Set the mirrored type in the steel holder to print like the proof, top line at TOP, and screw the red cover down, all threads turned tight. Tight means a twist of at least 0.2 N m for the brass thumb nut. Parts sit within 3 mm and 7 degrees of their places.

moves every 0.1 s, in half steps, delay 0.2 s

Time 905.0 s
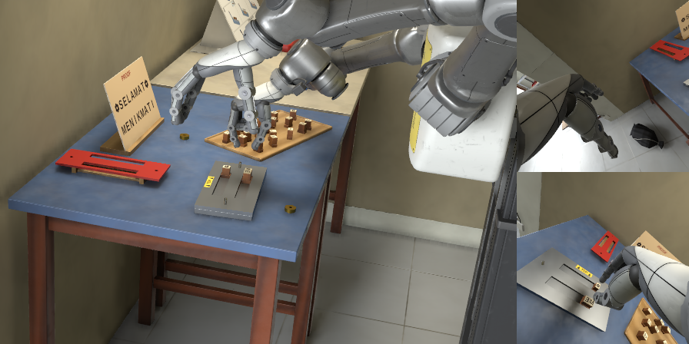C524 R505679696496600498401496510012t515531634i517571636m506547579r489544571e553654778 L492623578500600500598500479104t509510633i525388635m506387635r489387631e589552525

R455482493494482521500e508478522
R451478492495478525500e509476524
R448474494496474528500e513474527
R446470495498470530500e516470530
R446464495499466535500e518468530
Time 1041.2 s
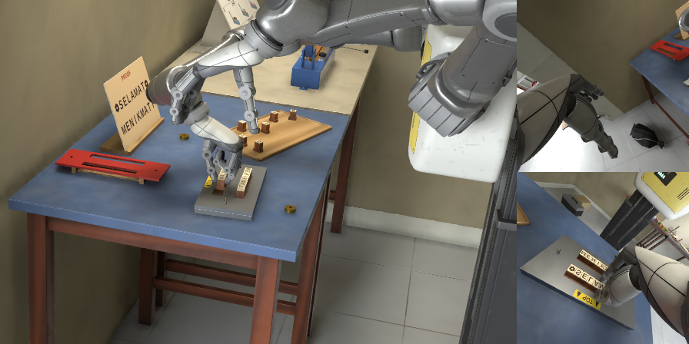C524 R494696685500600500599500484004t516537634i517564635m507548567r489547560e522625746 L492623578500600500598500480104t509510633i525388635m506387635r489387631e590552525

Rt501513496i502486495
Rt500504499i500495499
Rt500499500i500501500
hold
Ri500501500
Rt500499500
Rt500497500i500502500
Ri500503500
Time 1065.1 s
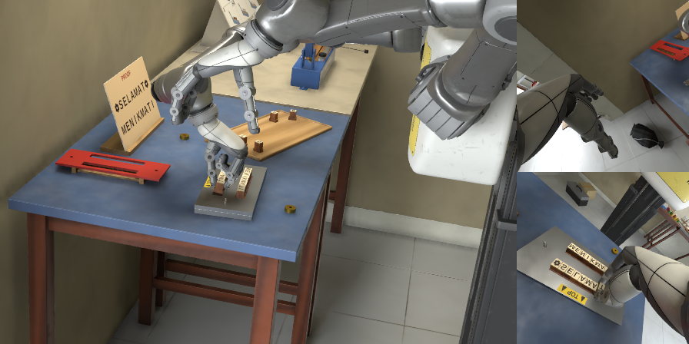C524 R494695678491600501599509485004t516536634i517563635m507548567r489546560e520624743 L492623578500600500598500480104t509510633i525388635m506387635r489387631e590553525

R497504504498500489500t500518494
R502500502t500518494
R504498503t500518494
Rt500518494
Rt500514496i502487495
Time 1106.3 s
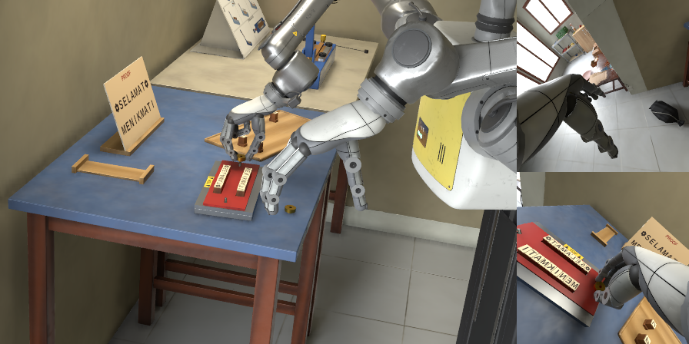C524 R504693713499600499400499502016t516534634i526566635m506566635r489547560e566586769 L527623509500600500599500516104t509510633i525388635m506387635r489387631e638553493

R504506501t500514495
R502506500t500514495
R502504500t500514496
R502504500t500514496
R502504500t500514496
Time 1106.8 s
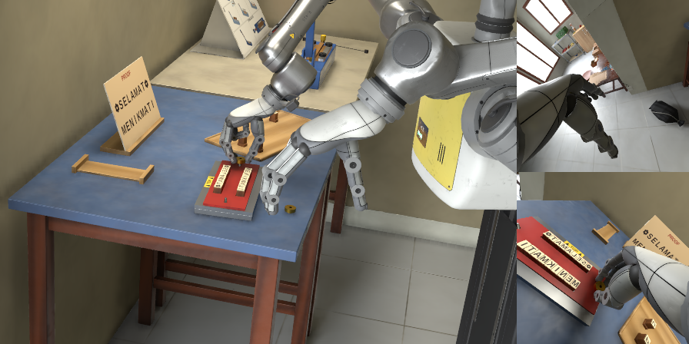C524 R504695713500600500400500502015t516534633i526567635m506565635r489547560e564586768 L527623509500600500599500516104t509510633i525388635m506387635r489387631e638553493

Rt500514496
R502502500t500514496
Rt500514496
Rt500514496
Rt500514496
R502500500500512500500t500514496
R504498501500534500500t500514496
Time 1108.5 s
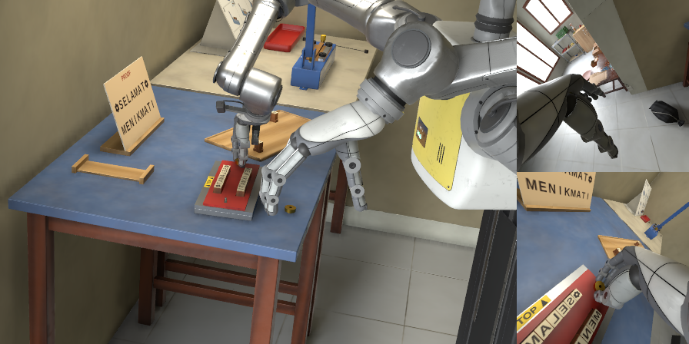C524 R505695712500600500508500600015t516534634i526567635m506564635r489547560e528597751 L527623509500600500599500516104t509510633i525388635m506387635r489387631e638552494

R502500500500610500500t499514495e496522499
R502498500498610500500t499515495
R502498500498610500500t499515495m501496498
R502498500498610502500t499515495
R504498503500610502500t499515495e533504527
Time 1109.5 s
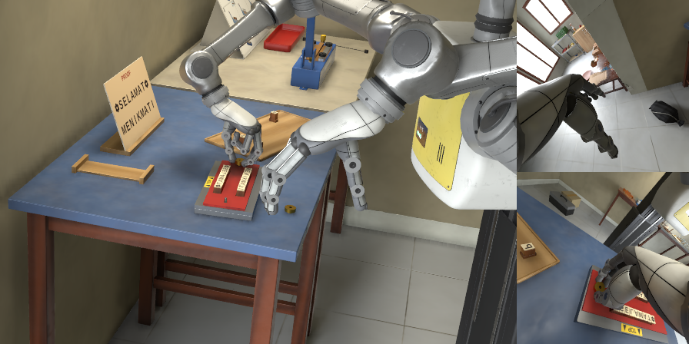C524 R504695712501600501587499451016t516533634i526566635m507564634r489547560e540603761 L527623509500600500599500516104t509510633i525388635m506387635r489387631e638553494

R504498503500610502500t500516495
R504498503500612502500t500516495
R504498503499610504500t500516495
R505498503501610504500t500516496
R505498503502610502500t500516496
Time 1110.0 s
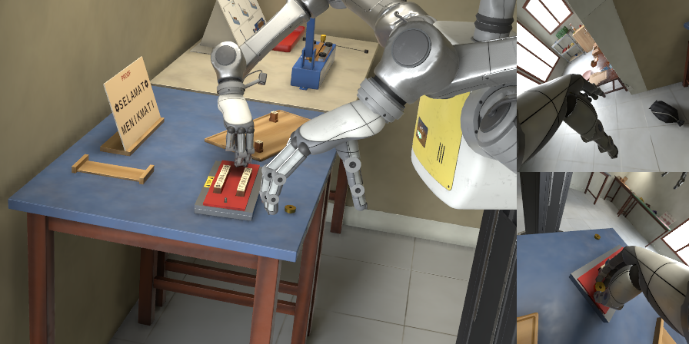C524 R504695712501600500505500400016t516533634i526566635m507564634r489547560e560596769 L527623509500600500599500516104t509510633i525388635m506387635r489387631e638553493

R505498503502612502500t499515496
R506498501501594504500t499515495
R506498501501562504500t499514495
R504498499499536504500t499514495i498491497
R504498499500524502500t499513496
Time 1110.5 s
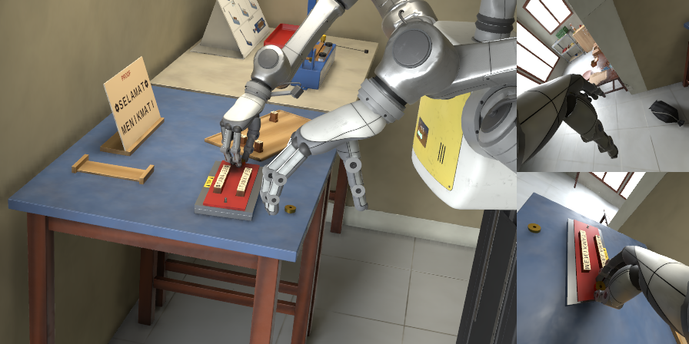C524 R504695713501600500428501431016t516535634i526567635m507566635r489547560e572589771 L527623509500600500599500516104t509510633i525388635m506387635r489387631e638553493

R504498501t499514496
Rt499514496
Rt499514496
Rt499513496
Rt499508498i499494499m500496499
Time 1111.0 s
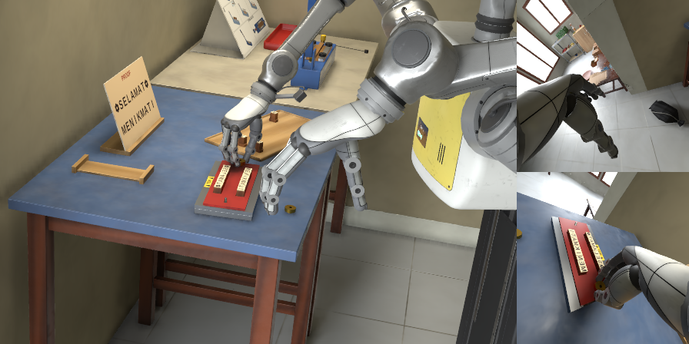C524 R504695713501600499421500439017t516534634i527567636m507566635r489547560e572588771 L527623509500600500599500516104t509510633i525388635m506387635r489387631e638553493

Rt500501500i500499500m500499500
Rt500499500i500501500m500501500
hold
Rt500499500i500501500m500501500
Rm500501500
Rt499496500i500504500m500504500
Rt500497500m500504500
Rm500504500
Ri499501500r500499502
R502498498500496500500t500499500r500498505
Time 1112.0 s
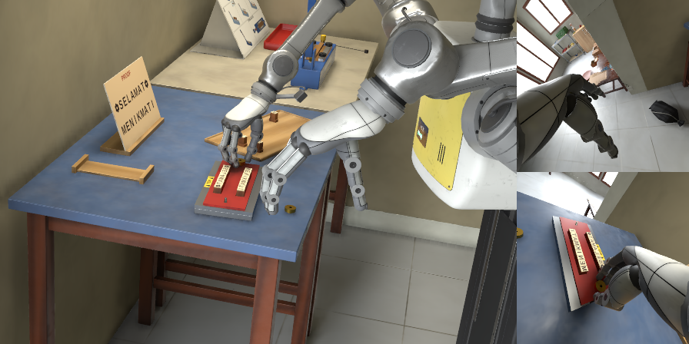C524 R505695713500600500421500438026t515530634i527573636m507572635r489547560e572588771 L527623509500600500599500516104t509510633i525388635m506387635r489387631e638553493

R500498498500486500500r500499506
R500498498500476502500t500498500r500499506
R502498500500472502500r500499505
R502498500502460502500r500498504
R500496500502428502500
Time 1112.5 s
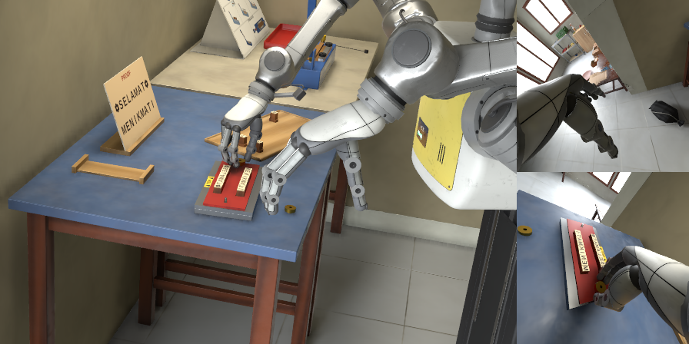C524 R505695713501600500431500428029t515528634i526573636m507573635r489544568e573589771 L527623509500600500599500516104t509510633i525388635m506387635r489387631e638553493

R498494500500400500500
R498496500500388500500r500500501e442550494
R500498500500384500500
R504498501500384498500
R502496500502384498500
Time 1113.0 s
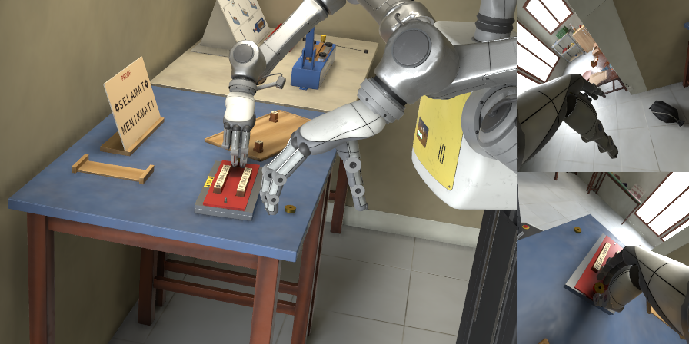C524 R504695713499600499509499400029t515528634i526573636m507573635r489543571e562598770 L527623509500600500599500516104t509510633i525388635m506387635r489387631e638553493

R500498500504384501500
R500498498504384501500e413530458
R500500498504384499500
R500498500504384499500
R502498502504384501500e432500454
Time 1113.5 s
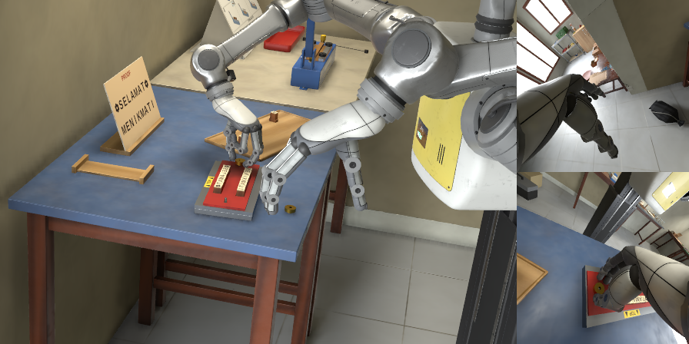C524 R504695712499600498591500459029t515528634i526573636m507573635r489543571e542608762 L527623509500600500599500516104t509510633i525388635m506387635r489387631e638553494

R502498500504384501500
R502498500504382501500
R502498500504384501500
R500498502504384503500
R500498502504384503500e486480487
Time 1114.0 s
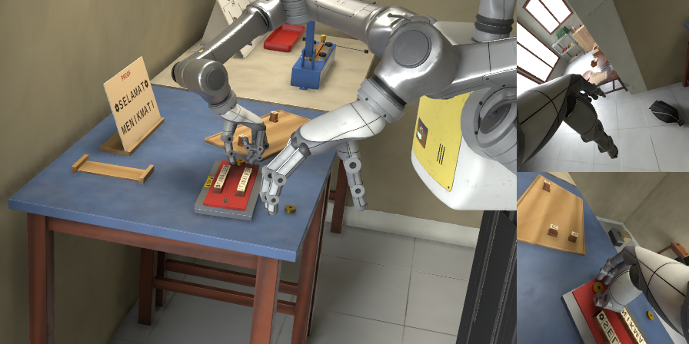C524 R505695712501600498581500559029t515528634i526573636m507573635r489543571e530607754 L527623509500600500599500516104t509510633i525388635m506387635r489387631e638553494

R502498502502384502500
R500498502502384502500
R500498502502384502500
R500498502502384502500
R502500502500384502500
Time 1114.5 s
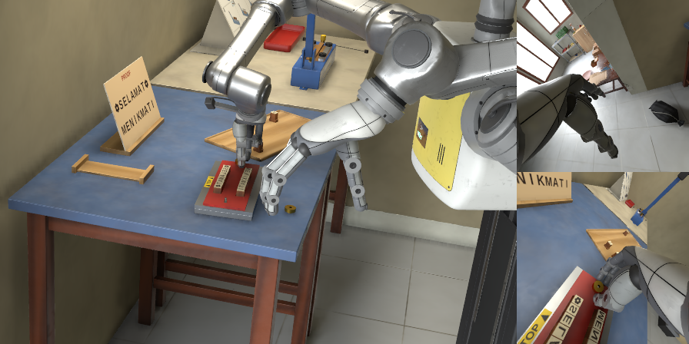C524 R505695712501600500489501599029t515528634i526573636m507573635r489543571e532601755 L527623509500600500599500516104t509510633i525388635m506387635r489387631e638553494

R500500502499392504500
R502500502499418504500
R502500500500446502500
R500498500500474502500
hold
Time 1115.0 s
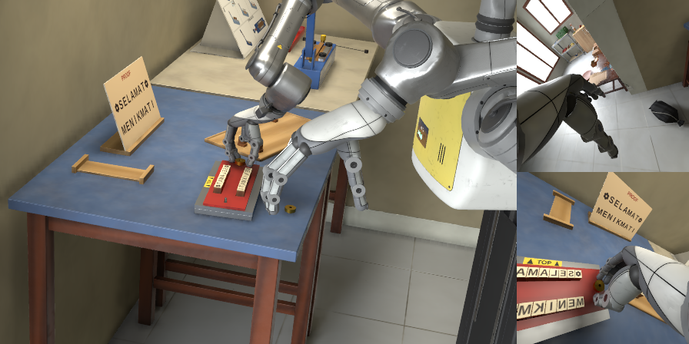C524 R505695713501600501420500560029t515528634i526573636m507573635r489543571e548594764 L528623509500600500599500516104t509510633i525388635m506387635r489387631e638553493

hold
hold
Rt500501501i500497500m500498501
Rt501504501i500494500m500495501
Rt501508500i500494500m500495500
Rt501506500i500494500m500494500
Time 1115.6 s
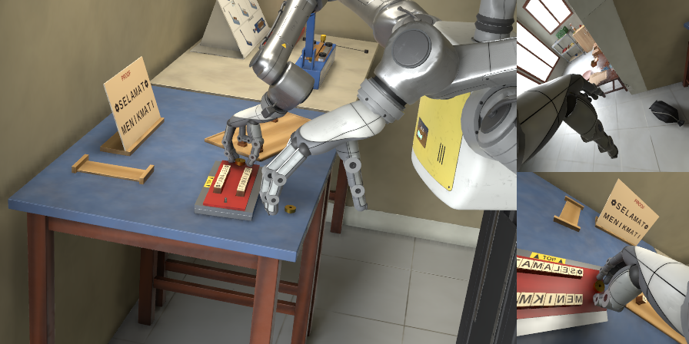C524 R505695713500600501418500557027t515529634i526571636m507572636r489543571e549594764 L527623509500600500599500516104t509510633i525388635m506387635r489387631e638553493

Rt501505500i500499500m500494500
Rt500505498i499496498m500497498r500500499
R502500498t501512496i498492497m500495497r500500497
Rt501514495i498491497m500494496
Rt501511497i499492498m500495498r500500497
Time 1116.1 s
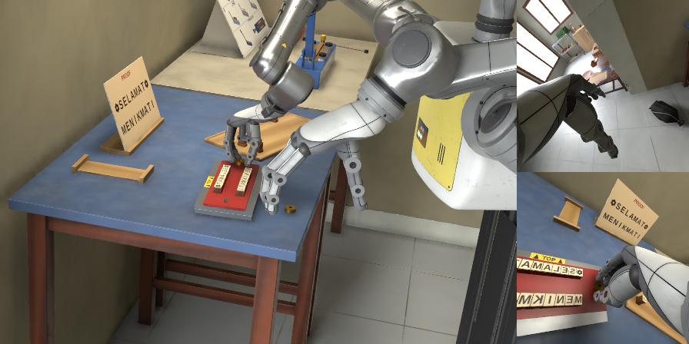C524 R505695713500600500418500557018t516534634i526568636m507567636r489543571e549594764 L527623509500600500599500516104t509510633i525388635m506387635r489387631e638553493

Rt501511497r500500497
R502498498500506500500t501512497r500500497
R502498498498528500500t501514496i498491498m499494498r500500497
R500498498498556500500t501516495i498490497m499493497r500501497
R500500498500586500500t501515495r500501497e422528460
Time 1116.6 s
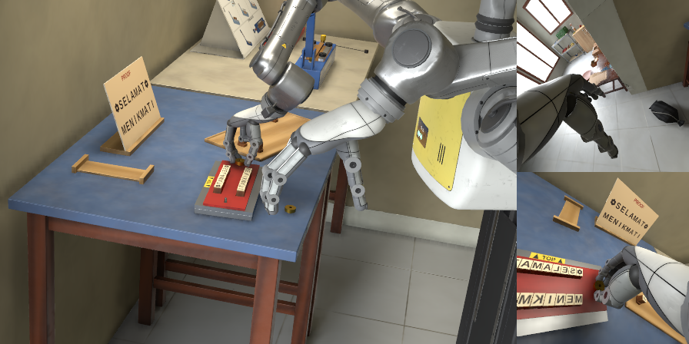C524 R505695713500600500420500560017t516535634i526568636m507566635r489543566e547595763 L527623509500600500599500516104t509510633i525388635m506387635r489387631e638553493

R500500498502606500500t501516495r500501497
R500498498502616498500t501516495i498490497m500496498r500501498
R500498500500618498500t501516495
R500498500500618498500t501516495r500502499
R500498500502618498500t501516495
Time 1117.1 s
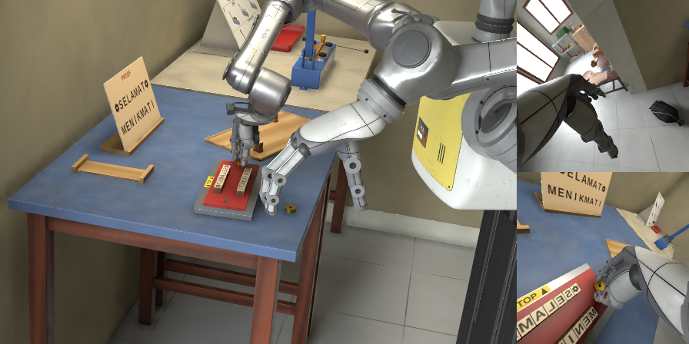C524 R505695712500600499493501600016t516534634i526568636m506564634r489545561e531603754 L527623509500600500599500516104t509510633i525388635m506387635r489387631e638553493

R500500502502618498500t501516495e493522496
R500500502500618500500t501516495m500497499
R502498502500618500500t501517495
R501498504500618500500t500516495
R501498504500618500500t500517495
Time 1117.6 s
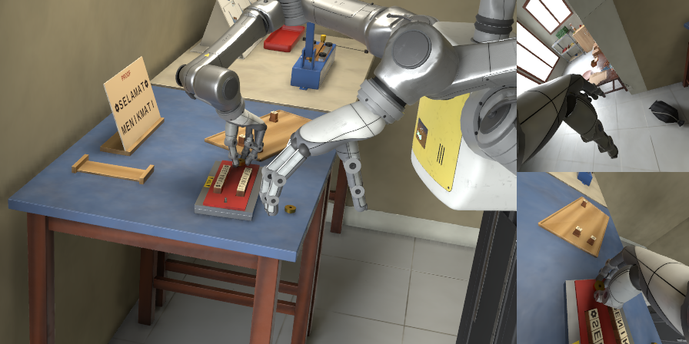C524 R504695712500600500584500555016t516534634i526568636m506564634r489547560e530609754 L527623509500600500599500516104t509510633i525388635m506387635r489387631e638553494

R503498505498618500500t500517495e548492534
R503498505498618500500t500517494
R503498505500618500500t500517494
R505498505500618500500t500517494
R505498505498618502500t500518494
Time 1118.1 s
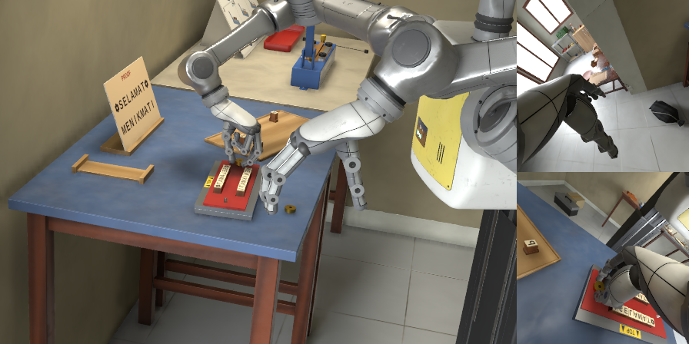C524 R504695712500600500589500454016t516534634i526567636m506564634r489547560e543608763 L527623509500600500599500516104t509510633i525388635m506387635r489387631e638552494

R505498503498618502500t500518494
R507498504500618502500t500518494
R507498504500618500500t500517495
R508498502498608500500t500518495
R508498502498582502500t500517495
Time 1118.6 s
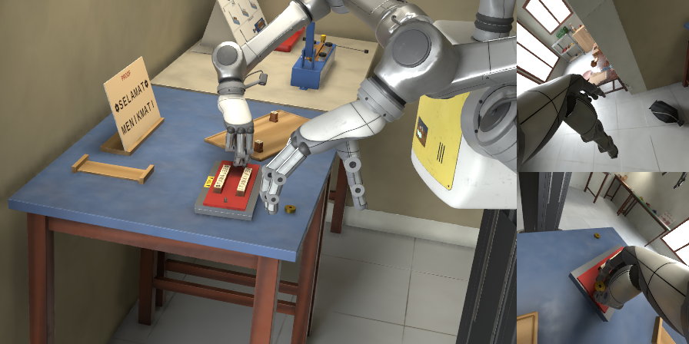C524 R504696713500600501503501400016t516534634i526567636m506565634r489547560e564597771 L527623509500600500599500516104t509510633i525388635m506387635r489387631e638552494

R506498499500556502500t500517495
Rt499516495
R504498499500508500500t499516495
Rt499516495
Rt499516495i498489497
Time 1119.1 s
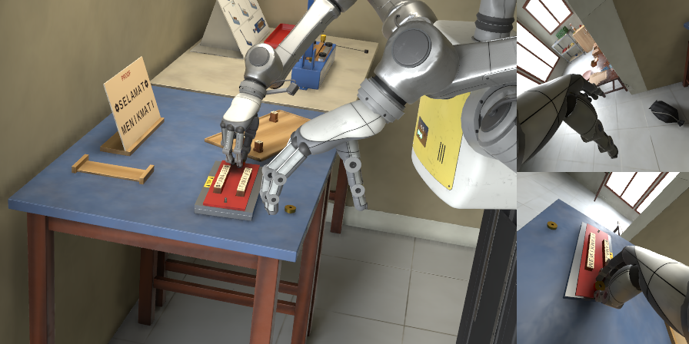C524 R504696713500600500451500413016t516534634i526568636m506565635r489547560e571592772 L527623509500600500599500516104t509510633i525388635m506387635r489387631e638553493

Rt499511497i499493498m500498499
Rt500503500i500498500m500499500
Rt500499500i500501500m500501500
hold
Ri500501500m500501500
Rt500499500i500501500m500501500
Rt499497500i500504500m500504500
Rt499495499i499504499m501507500r500498504
R504498499t499497500m501507500r500499506
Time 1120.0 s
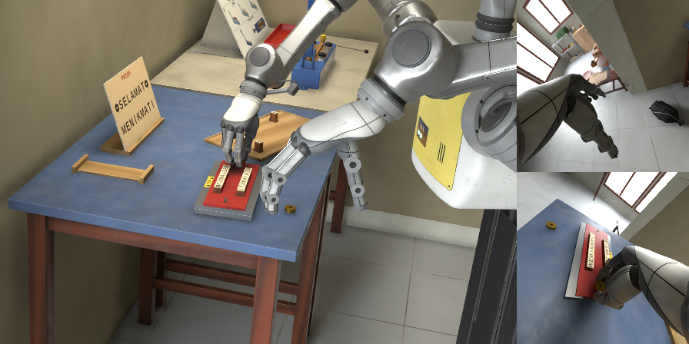C524 R504696713500600500451500413022t515531634i526571636m506568635r489547560e571592772 L527623509500600500599500516104t509510633i525388635m506387635r489387631e638553493

Rm501504500r500499506
R502498500500494502500m500500501r500499506
R500498500500472502500m500499500
R500496498500444500500i500499500m500499500r500499503
R500494498500414500500
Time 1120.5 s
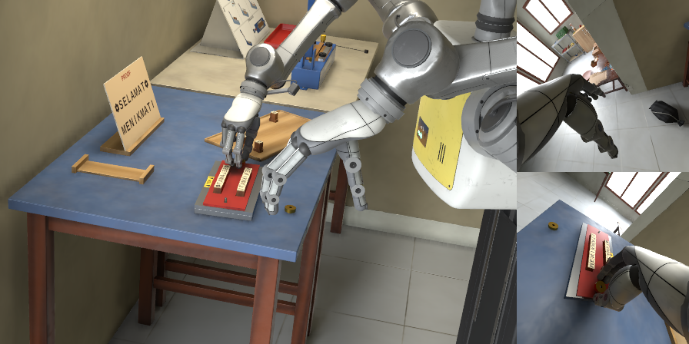C524 R504695713500600500458500409029t515528634i525574635m507574635r489544569e570593772 L527623509500600500599500516104t509510633i525388635m506387635r489387631e638553493

R500496498500394500500e431542486
R500496500500384498500r500500501
R500496498502384498500
R502496498502382498500
R502498498502382498500
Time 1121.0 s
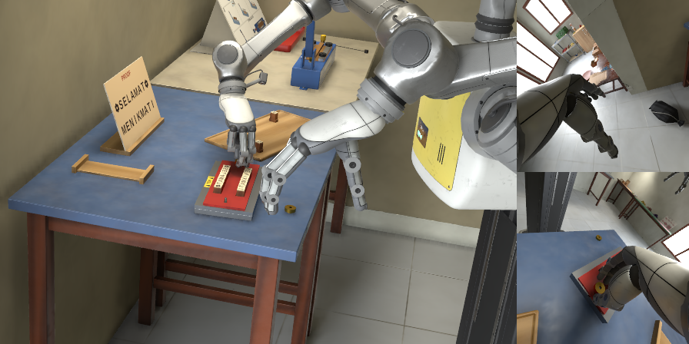C524 R504695713499600499547500412029t515528634i525573635m507573635r489544571e554603768 L527623509500600500599500516104t509510633i525388635m506387635r489387631e638553493

R500498498502384500500
R500498498502384500500
R502496498502382498500
R502498498504382499500e444500462
R502498498504382501500
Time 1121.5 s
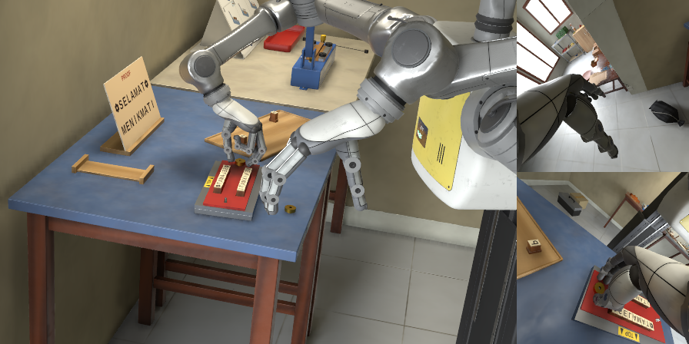C524 R504695712500600498600500498029t515528634i525573635m507573635r489544571e536610759 L527623509500600500599500516104t509510633i525388635m506387635r489387631e638553494

R502498498502382500500
R502498498502384500500
R502498500502384500500
R502498500502382500500e498474498
R504498501502384500500
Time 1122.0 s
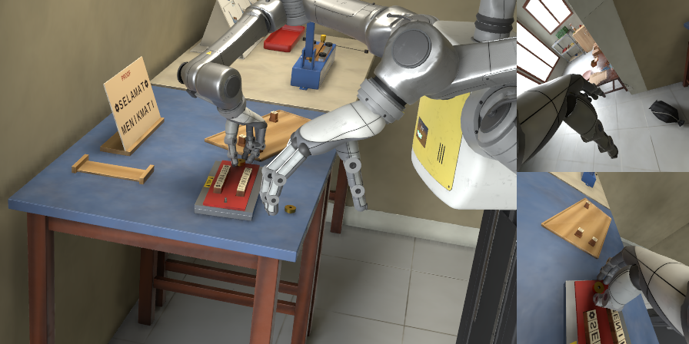C524 R505695712500600499551501586029t515528634i525573635m507573635r489544571e530607754 L527623509500600500599500516104t509510633i525388635m506387635r489387631e638553494

R502498500502384502500
R502498500500384502500
R504500501500382500500
R504502501500392500500
R504502501500418502500e563466531
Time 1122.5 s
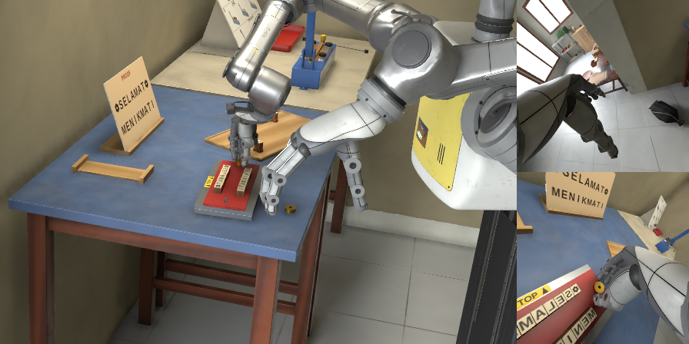C524 R505695713501600500449500586029t515528634i525573635m507573635r489544571e539599760 L527623509500600500599500516104t509510633i525388635m506387635r489387631e638553494

R504502501498446502500
R502500498498474502500
hold
hold
R502498500500500500500
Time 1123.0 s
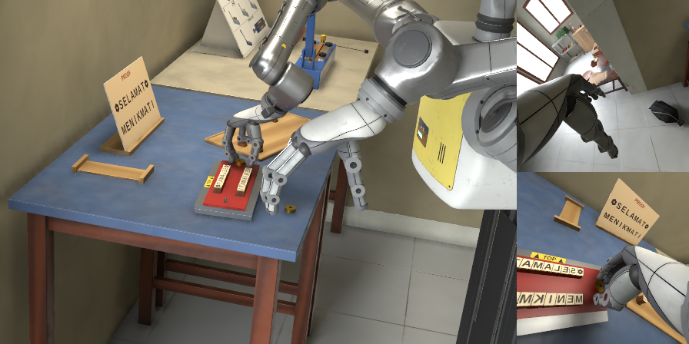C524 R505696713500600500418500557029t515528634i525573635m507573635r489544571e549594764 L527623509500600500599500516104t509510633i525388635m506387635r489387631e638553493

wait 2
Rt500503500i500498500m500498500
Rt501505500i500495500m500494500
Rt501505500i500492500m500491500
Rt501505500i500498500m500495500
Rt500502500i500502500m500501500
Rt500505499i500497499m500498499r500500499
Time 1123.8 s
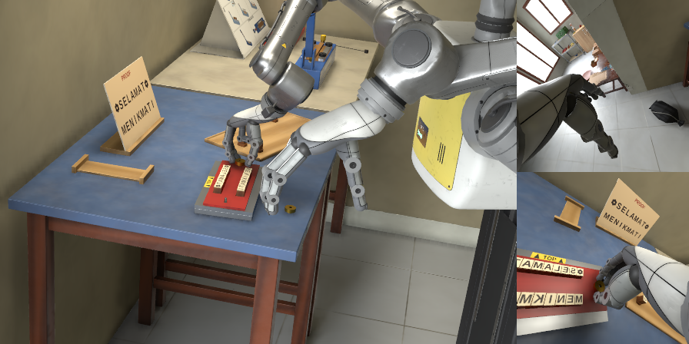C524 R505695713500600500418500557019t516533634i526569636m507567636r489544571e549594764 L527623509500600500599500516104t509510633i525388635m506387635r489387631e638553493

Rt501511496i499492498m500494497r500500497
Rt501516494i499489497m499491496
Rt501515495r500500497
Rt501515495i498490497r500500497
R502498500500508500500t501515495m500494498r500500497
R502498500500528500500t501515495r500500497
R502498500500556500500t501514496r500501497
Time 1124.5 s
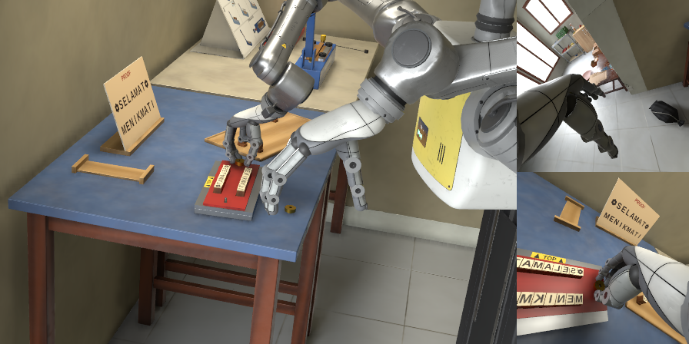C524 R505696713500600500419500558016t516535634i526568635m506565634r489544566e549594764 L527623509500600500599500516104t509510633i525388635m506387635r489387631e638553493

R500498500500586500500t500510497i499493498m501497499r500501497
R500500498500606500500t500511497i499493498r500501497
R500500498502614498500t500513496i499492498m500496499e429534457
R502498500502616498500t501515495m500495498r500501498
R500498500500616498500t501517495i498491497
